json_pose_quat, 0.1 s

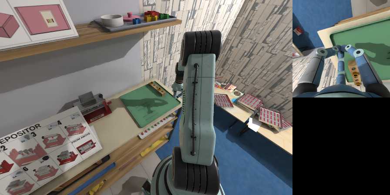R 289 -428 927, -6 -3 -100, 81 59 -6, 0, tips 0 -8 147, 6 3 147, -7 3 147. Base. Camera 29 154 1543, 49 -48 -73, -69 -72 0
{"arm": {"position": [0.289, -0.428, 0.927], "rotation": [0.020, -0.453, -0.891, 0.025], "gripper": 0.000, "thumb": [0.000, -0.008, 0.147], "index": [0.006, 0.003, 0.147], "middle": [-0.007, 0.003, 0.147]}, "base": [0.000, 0.000, 0.000]}

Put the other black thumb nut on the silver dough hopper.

{"arm": {"thumb": [0.000, -0.002, 0.144], "index": [-0.001, -0.001, 0.144], "middle": [0.000, 0.000, 0.143]}}
